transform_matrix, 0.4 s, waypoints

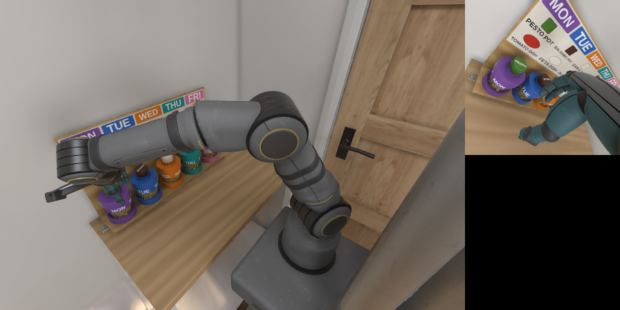R 471 257 1103, 2 -10 -99, 87 -50 7, 56, tips 13 5 104, 18 74 105, 3 74 105. Base. Camera 2 372 1486, 53 -62 -58, -77 -64 -2
matrix: 0.501 0.865 0.021 0.471 0.862 -0.497 -0.103 0.257 -0.079 0.070 -0.994 1.103; gripper: 0.056; thumb: 0.013 0.005 0.104; index: 0.018 0.074 0.105; middle: 0.003 0.074 0.105
base: 0.000 0.000 0.000

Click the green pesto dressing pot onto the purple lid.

done
